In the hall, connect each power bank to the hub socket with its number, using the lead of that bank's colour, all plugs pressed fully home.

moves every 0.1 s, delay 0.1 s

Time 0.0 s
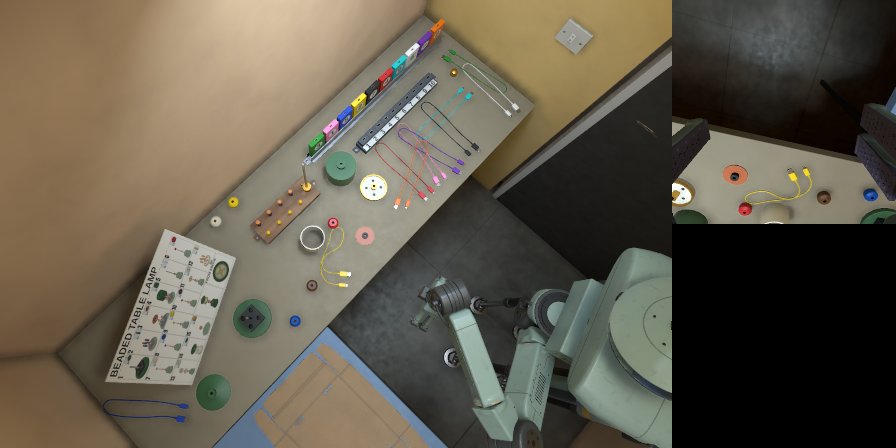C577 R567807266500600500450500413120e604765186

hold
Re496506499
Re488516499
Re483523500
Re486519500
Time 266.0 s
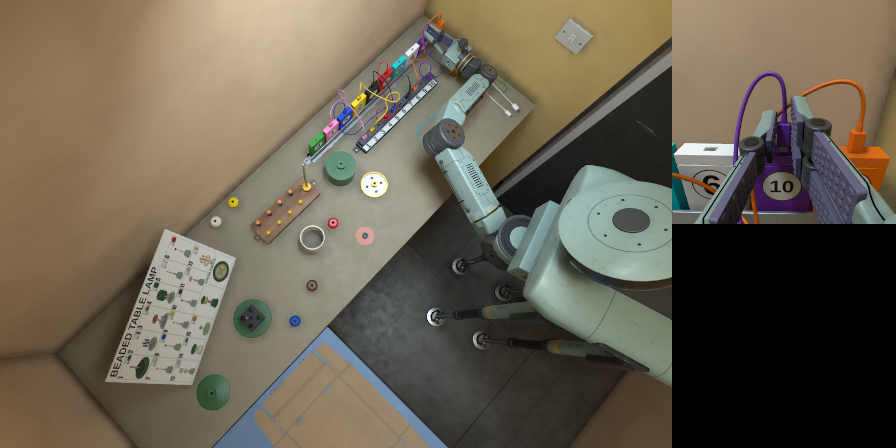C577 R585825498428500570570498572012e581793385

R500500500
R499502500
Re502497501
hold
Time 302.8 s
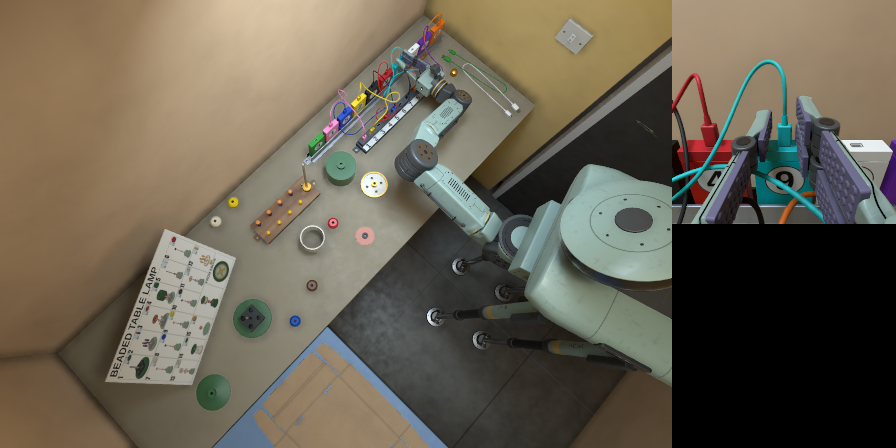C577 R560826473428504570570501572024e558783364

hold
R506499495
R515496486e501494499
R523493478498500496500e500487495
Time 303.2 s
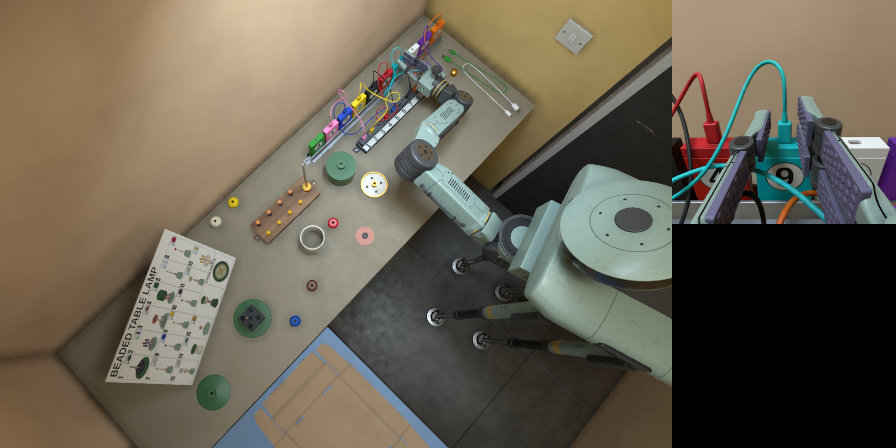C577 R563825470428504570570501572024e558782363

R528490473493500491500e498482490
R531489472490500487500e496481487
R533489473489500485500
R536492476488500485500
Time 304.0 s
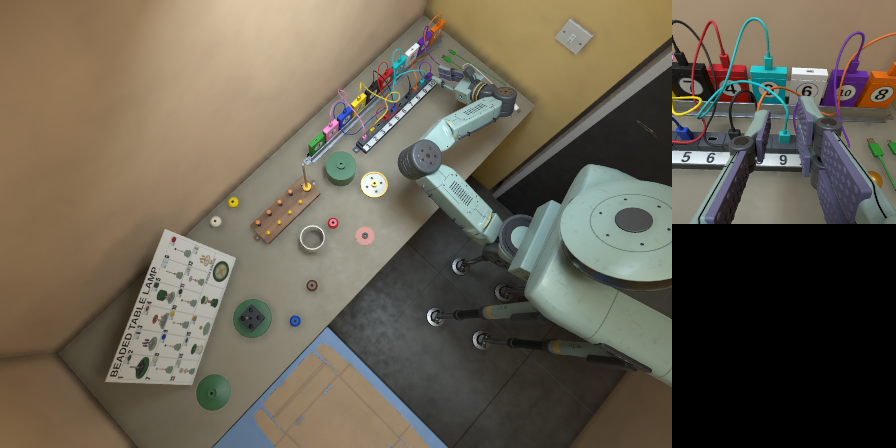C577 R595821454440551561569495572024e560774363

R543512513489500485500e521511527
R540514517489500486500
R536514521489500486500
R530516526489500485500
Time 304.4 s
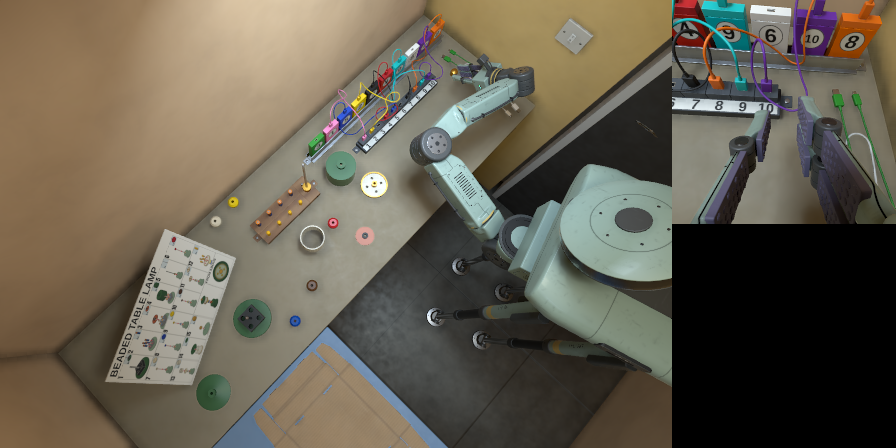C577 R612826461453573550567493574024e570780375

R523517532489500485500
R512518536489500486500
R501518539489500486500
R492517537489499487500
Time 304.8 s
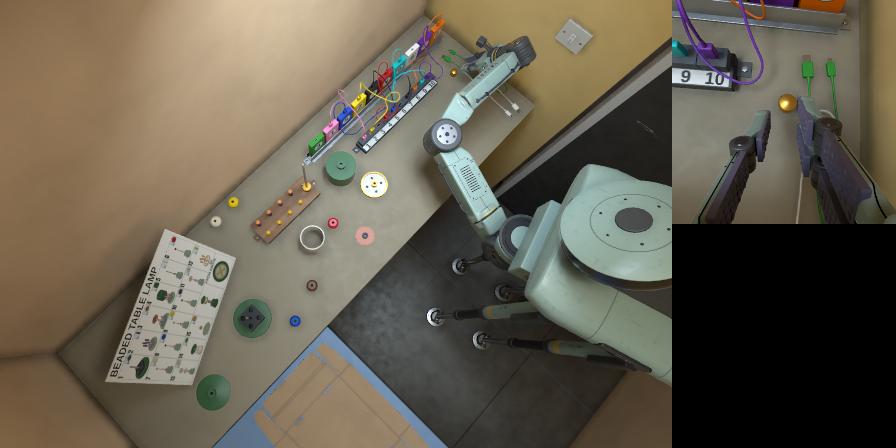C577 R619834476470589534565492576024e581789384

R488515536490499487500
R487512532492500488500
R488510527493500491500
R491508519496500494500
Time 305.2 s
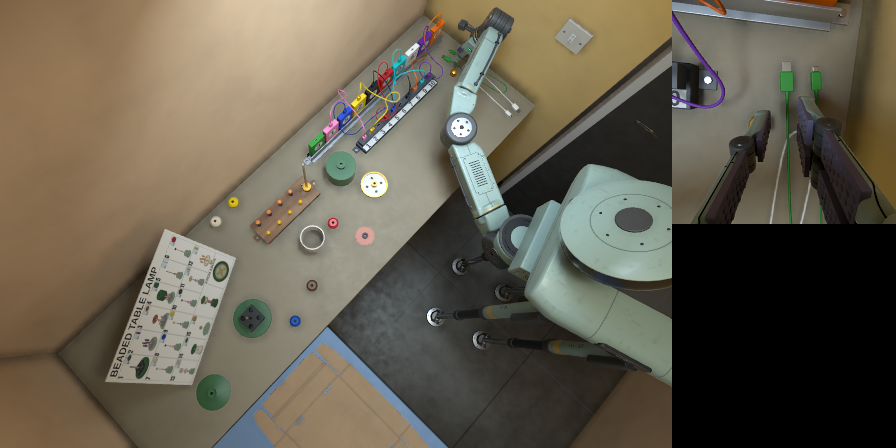C577 R614840490487597520563493578024e597793392

R495503509499500497500
R497499503
hold
hold
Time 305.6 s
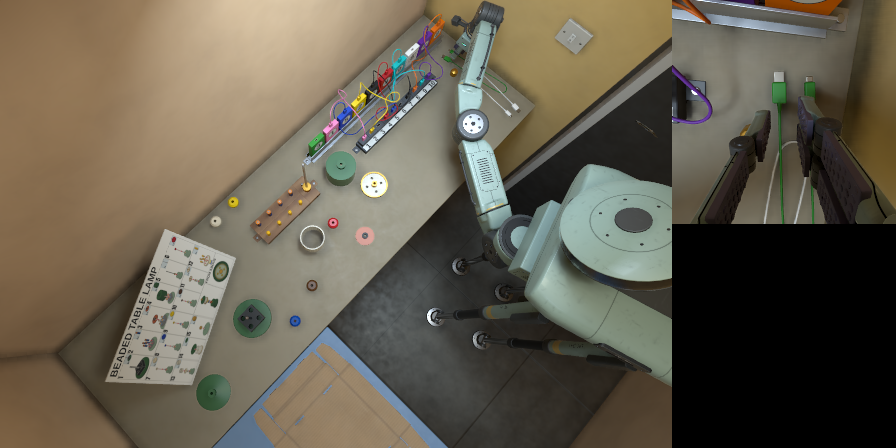C577 R613841493490598518563492578024e602794393

hold
R496507502
R493515505
R490523508
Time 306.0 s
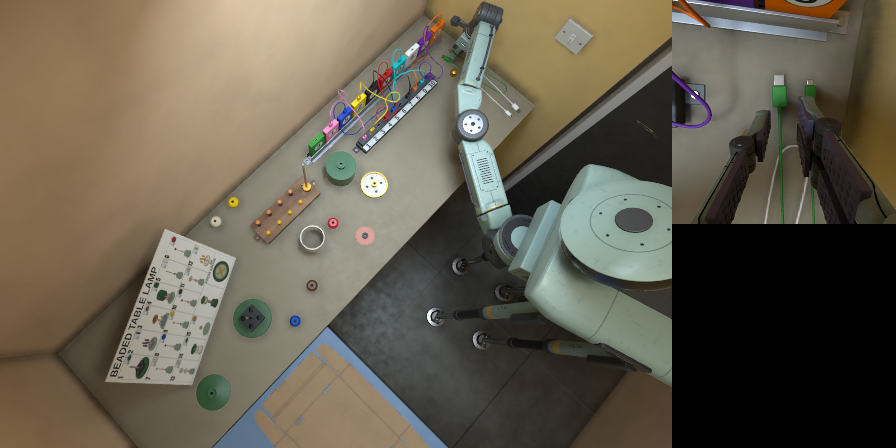C577 R611844494490598519563492578024e603795394

R489526508
R494520505
R498512502
R500507500
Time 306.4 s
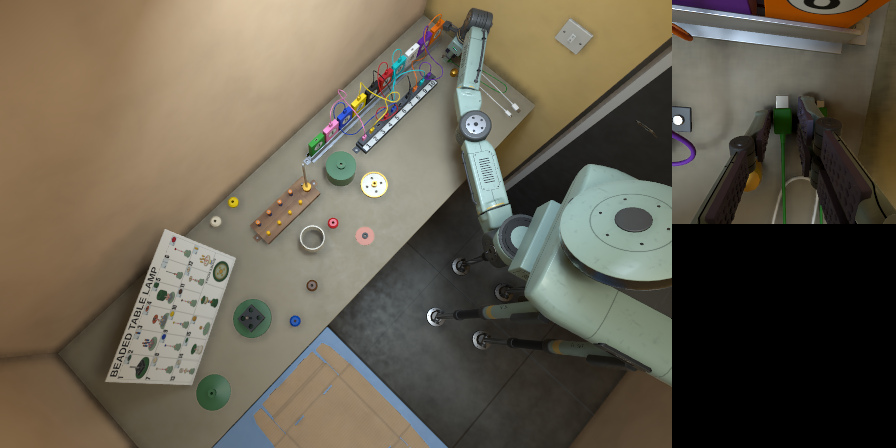C577 R609852496490598518563492578024e606799395

R500504500
R500502501
hold
hold
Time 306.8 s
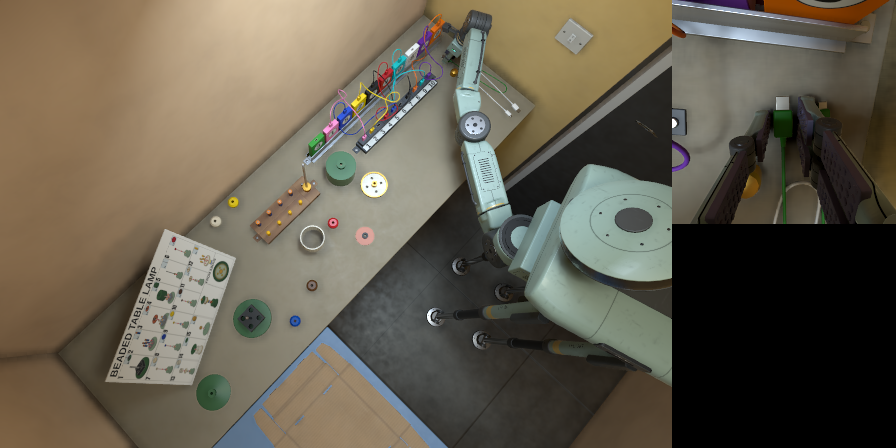C577 R609854496490598519563492578024e606800395

R500500500500500500476
hold
hold
hold
hold
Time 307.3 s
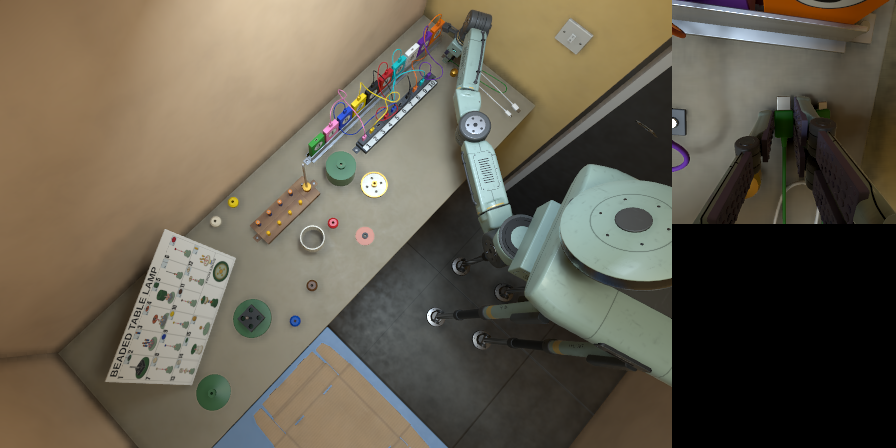C577 R609854496490598519563492578017e606800395

hold
hold
hold
hold
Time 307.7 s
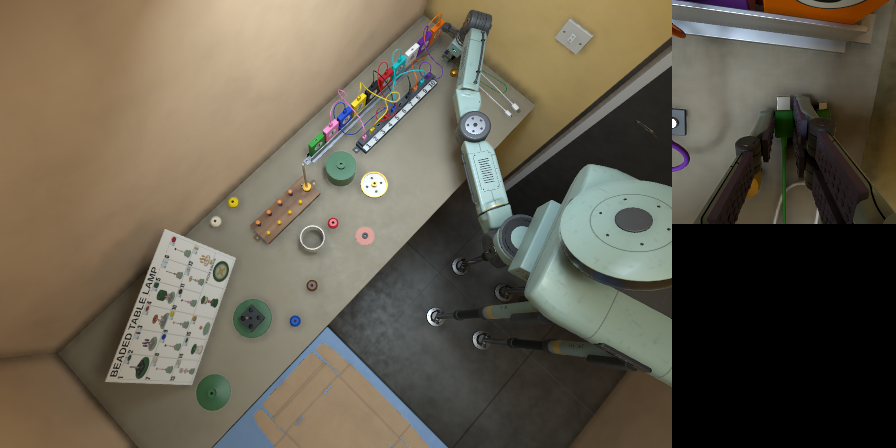C577 R609854496490598519563492578016e606800395

hold
R500495500
R501489499
R502483499
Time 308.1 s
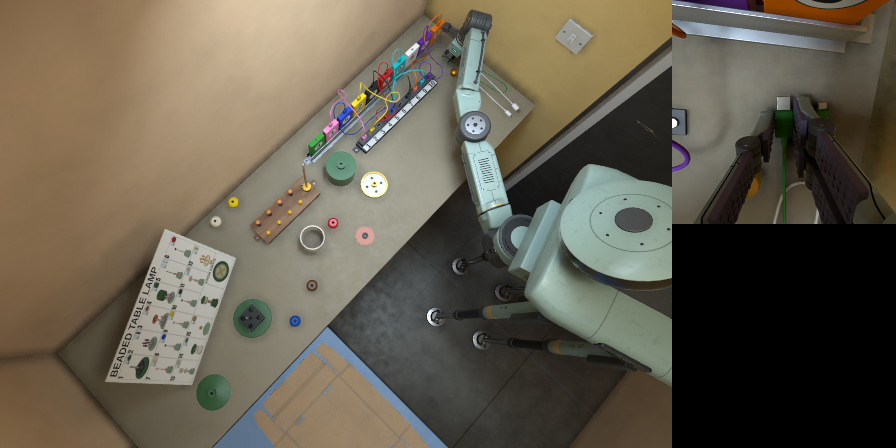C577 R608853496490598519562492578016e606799395

R503480497500499500500
R505479492500492500500e492487498
R505478487500485500500
R505479483499481500500
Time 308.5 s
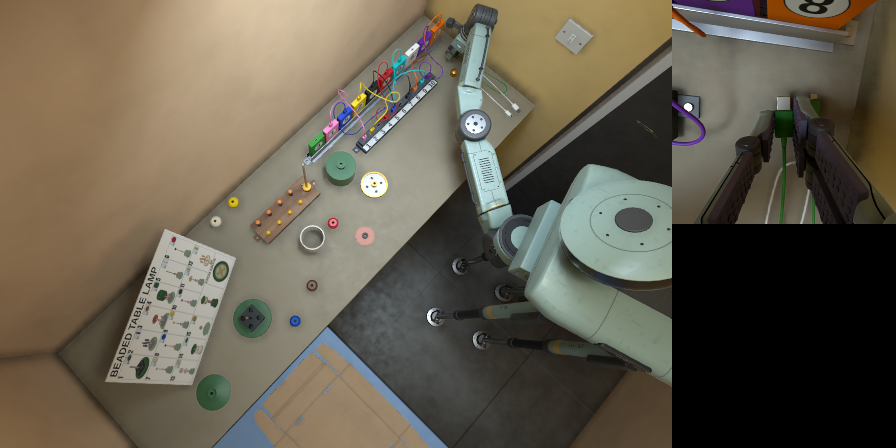C577 R610844494488598518556492583016e602794393

R504482481499481500500
R503484479499481500500
R501484478500481499500
R501486477500481499500
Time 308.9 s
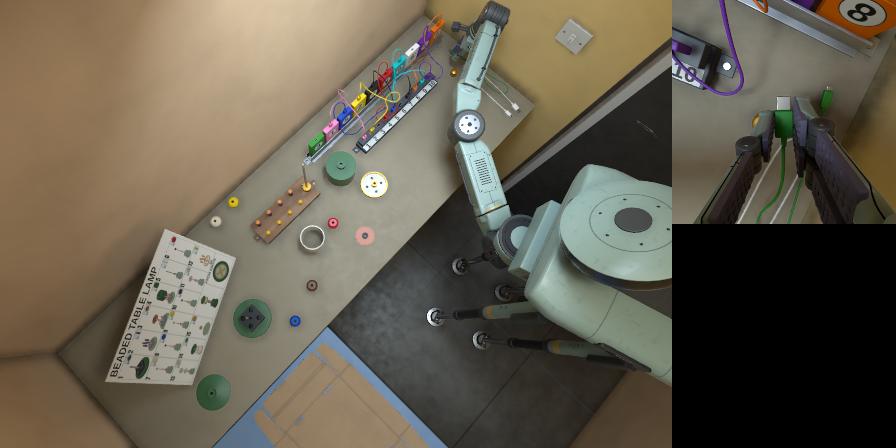C577 R612836485483598514530492595016e595790391

R501487476499481500500e486490493
R501489475499481500500e487491494
R500491474499481500500
R500494474499481499500
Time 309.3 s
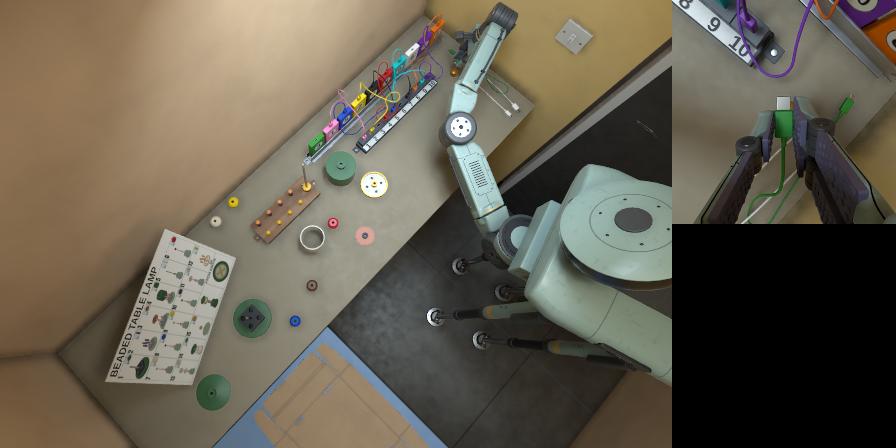C577 R612831476480598510505491599016e589788388

R501495474499481499500e485493490
R502497473499481500500e486485489
R503499473499481500500e487483488
R503502472499481499500e487487489
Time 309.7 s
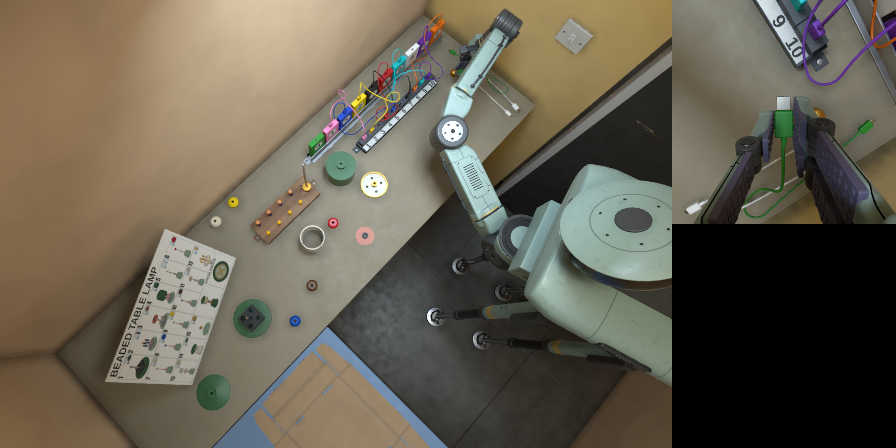C577 R613828463478598503473491596016e581782383

R502503473500481499500e486489488
R503504473500480500500e489485488
R504504473499480500500e490490490
R504506473499481499500e488499491
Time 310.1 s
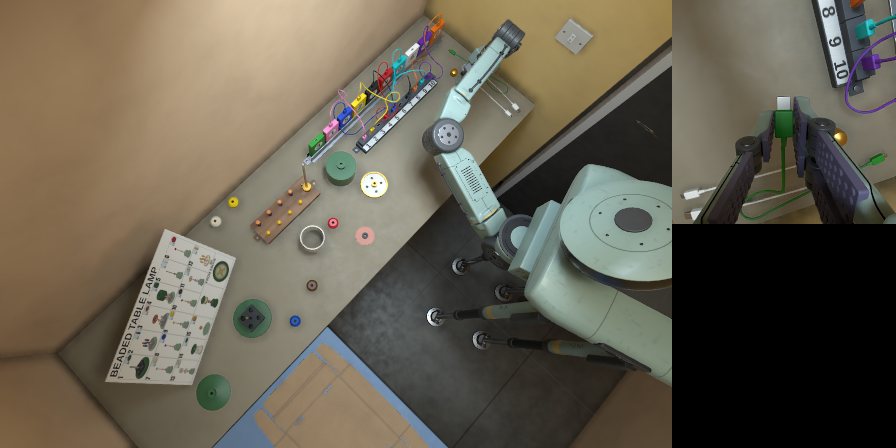C577 R614830450478598497446491584016e575777378

R504507474499481499500e489501492
R506508475499481499500e491500493
R508508475500481500500
R508509476500481500500
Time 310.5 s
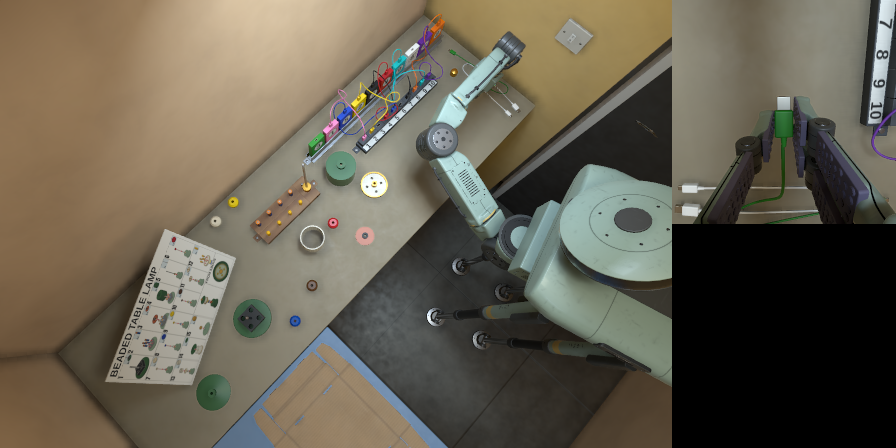C577 R616833439481598491424492565016e570778374

R509511478499481499500
R510512479499481500500
R512513480500481500500
R512514480500482500500e495502496
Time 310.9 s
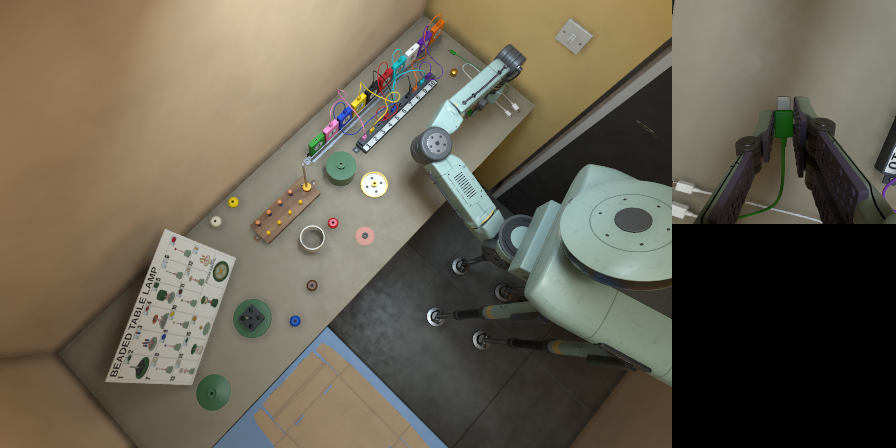C577 R621838429484598486409491540016e567780372

R512514480499482499500e495501496
R513514481500481499500
R512514483500482500500
R508515489500489500500
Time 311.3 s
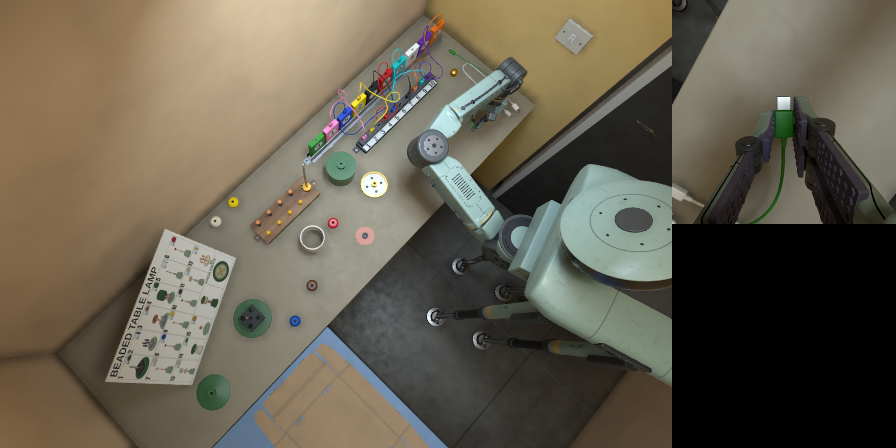C577 R626844420489598482401492513016e565781371

R503514496
R500509499
hold
R500500500500500500500
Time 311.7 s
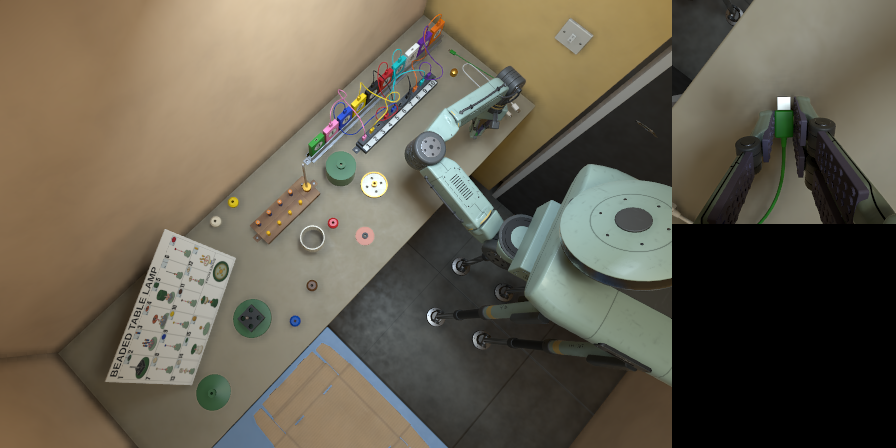C577 R627849418491598481401492507016e565783371

hold
R500501500
R501506500
R501512500
R501512500
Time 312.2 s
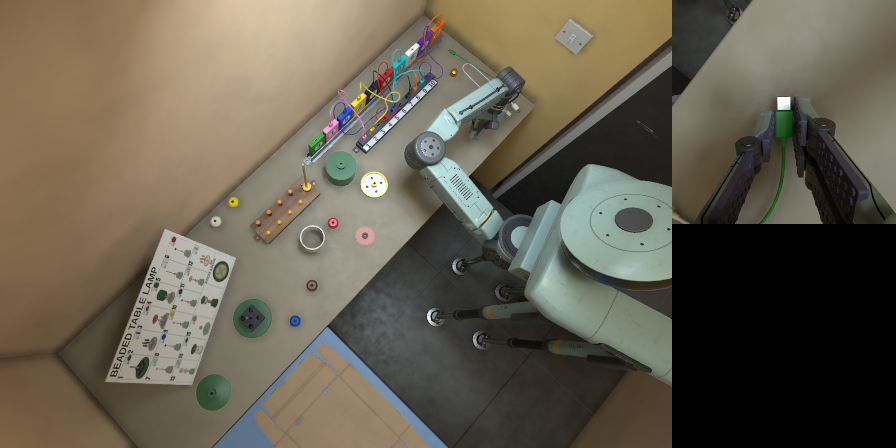C577 R628851418491598481401492507016e565785371

R501509500500500500511e501501501
hold
hold
hold
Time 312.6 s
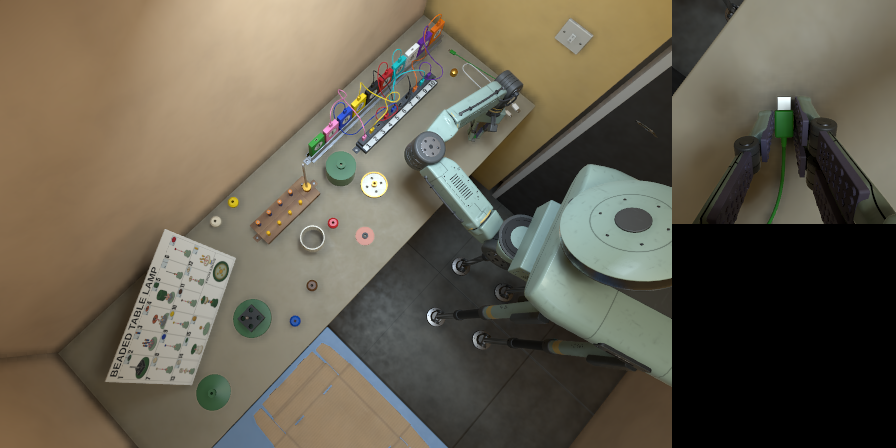C577 R628854418491598481401492507024e565785371

hold
hold
R500494500
R500487500
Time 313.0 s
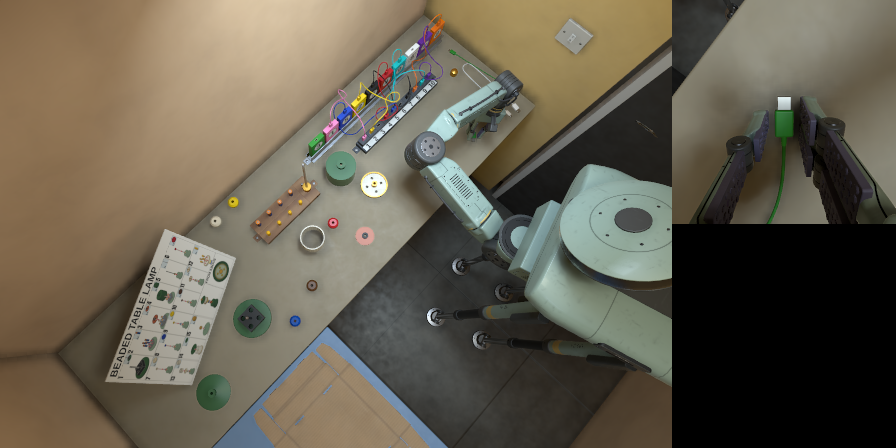C577 R628854418491598481401492507027e565785371

R500480500
R500478500500501500500
R504484503500508498500
R508491506500515496500
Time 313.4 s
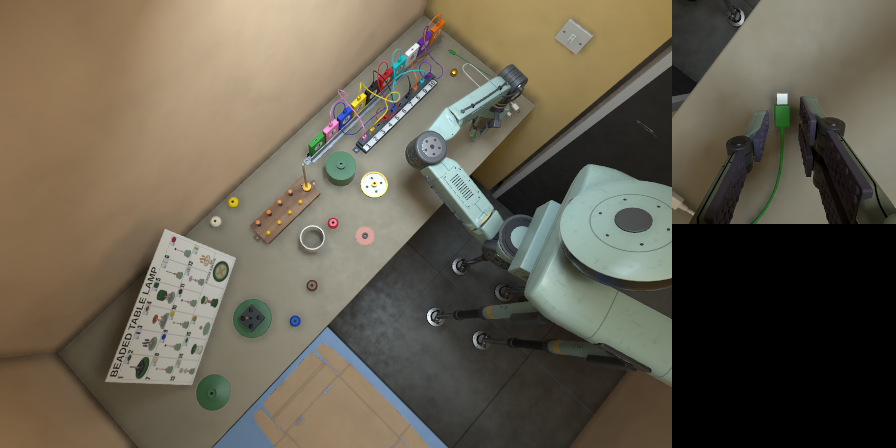C577 R628845419491598482401493512027e565782371

R510495507500518495500e505502505
R511496507500518494500e505502505
R511495507500518494500
R510495507501519495500
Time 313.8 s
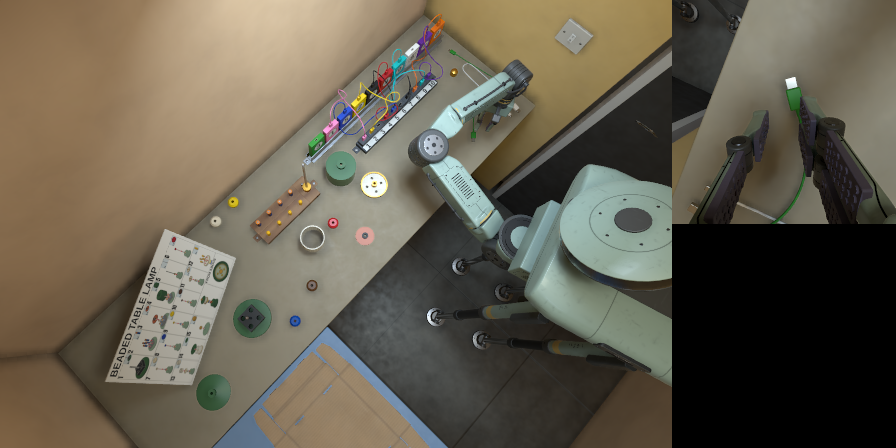C577 R633842422495599484408501539027e567783373

R510495508501519496500
R510495507501518496500
R511496507501518495500
R511496507501518495500e505503505
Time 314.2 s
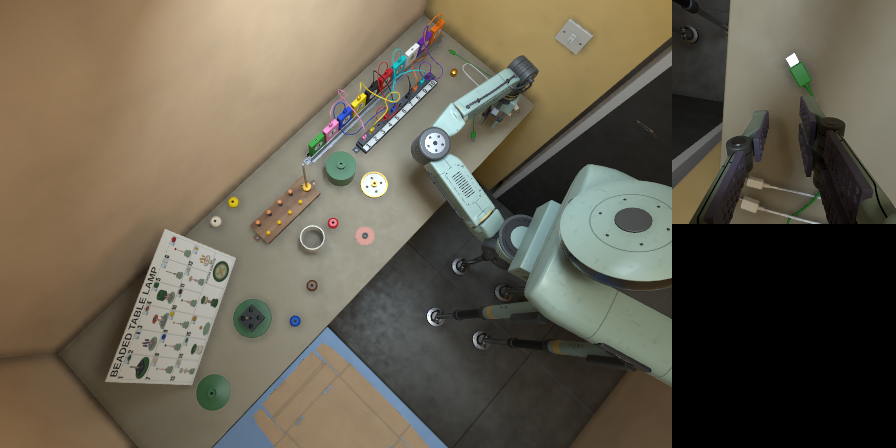C577 R637840424497599486420506560027e569785375

R510496507502518496500e506500505
R510496507502518496500e505501504
R511496507502519496500
R511496508502519496500
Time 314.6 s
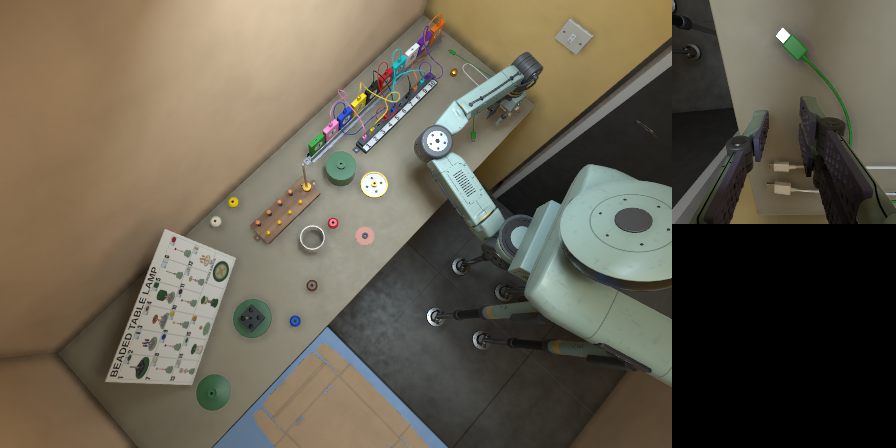C577 R642839428500599489444509583027e572787378

R511497508502518496500
R511498507502518496500
R511498507502519496500
R511498508502518497500e507501505
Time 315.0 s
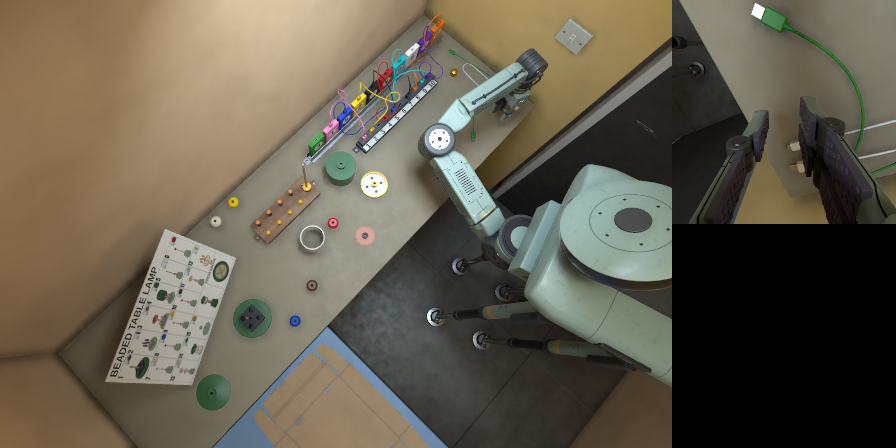C577 R647837431503600492470509595027e575789381

R511500508503518497500e507501505
R511500507503519497500e505504504
R511501507503519496500e505505504
R512501508503518497500
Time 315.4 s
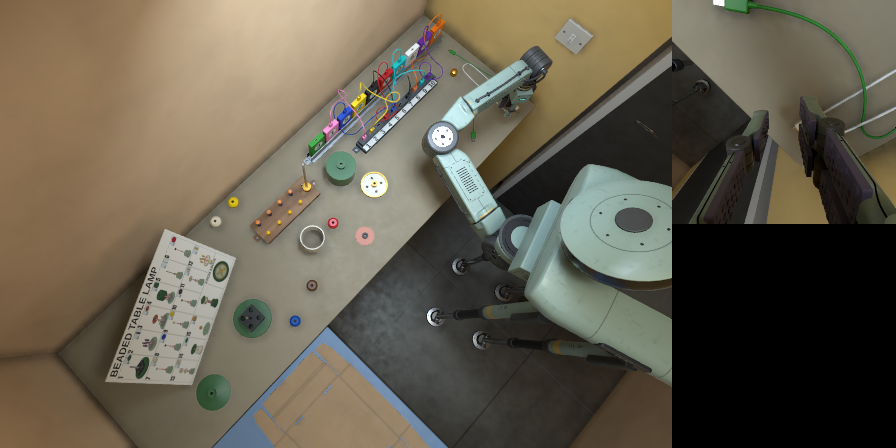C577 R651837434506600494495506600027e578790382

R512501508503518497500
R511501507503518497500
R511502507504518497500
R511503507504519497500
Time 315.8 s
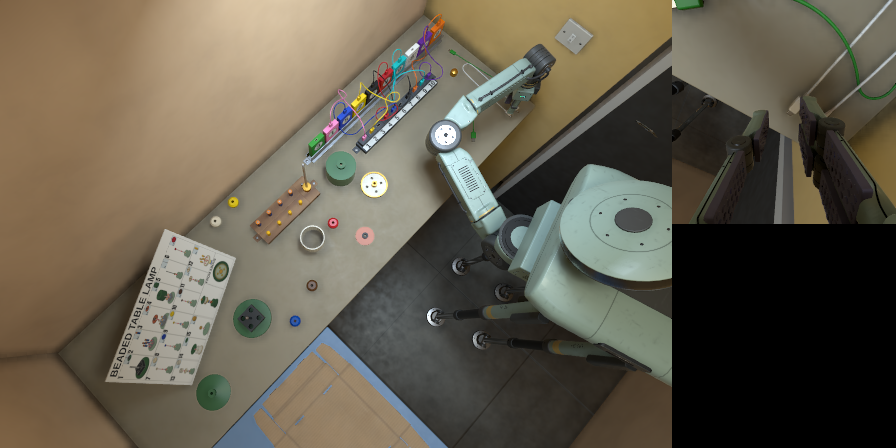C577 R657838438509600496523502597027e581792385

R511503507504519498500
R511503508504518498500e507501504
R511503507504518498500
R511503507504518498500
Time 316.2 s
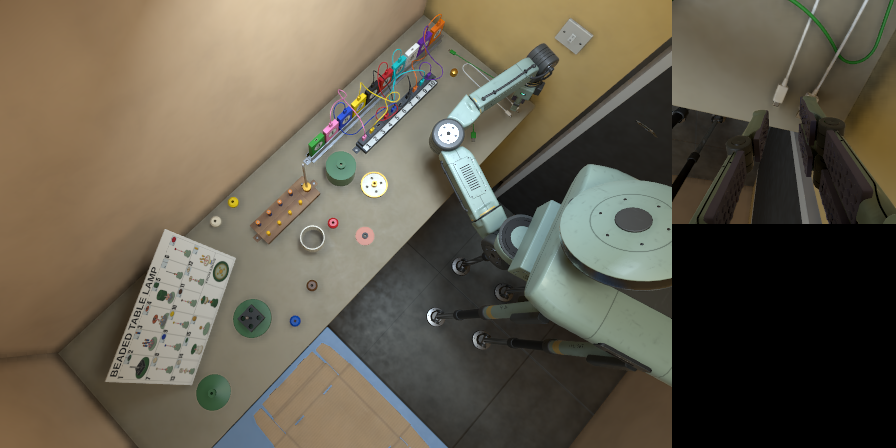C577 R662839441512599499553494585027e585795387

R511503507504519498500
R511502507504518498500
R509502506504514498500
R506502504503510499500
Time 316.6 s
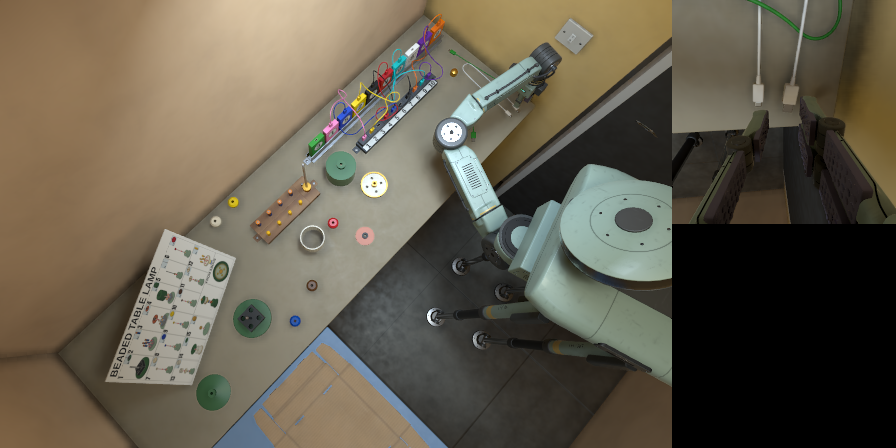C577 R667840444515599502573488568027e588797389

R503501502
R501500501500501500500
hold
hold
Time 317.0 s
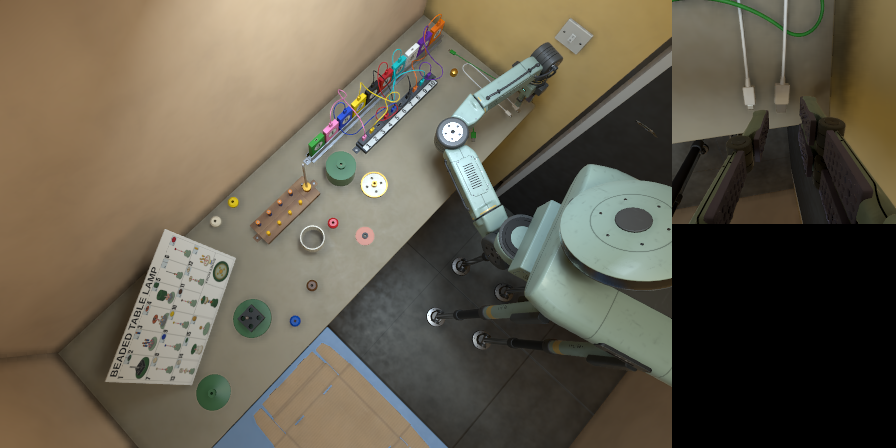C577 R668841445515599502576487564027e588798389

R496515507500502501500e503503502
R494529514499504503500e508508504
R496530511497503504500e511509505
R499523504496501505500
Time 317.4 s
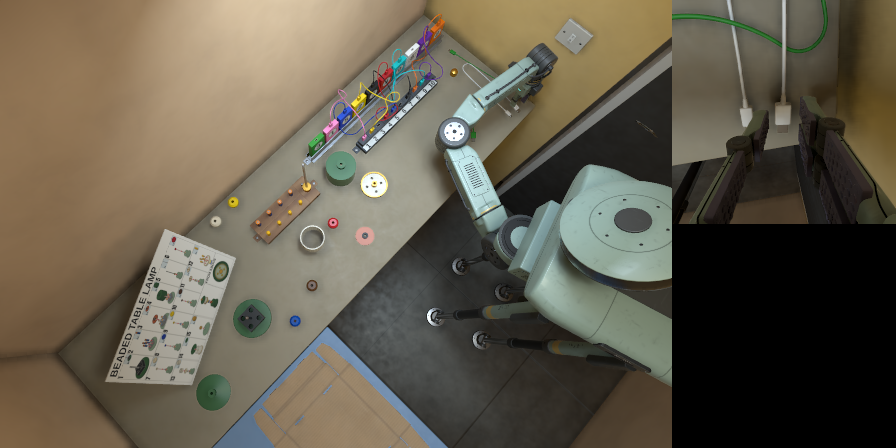C577 R666850449512599499579492561027e591800390

R500514501498500504500
R501508500499500502500
R500505500499500501500
R500503500
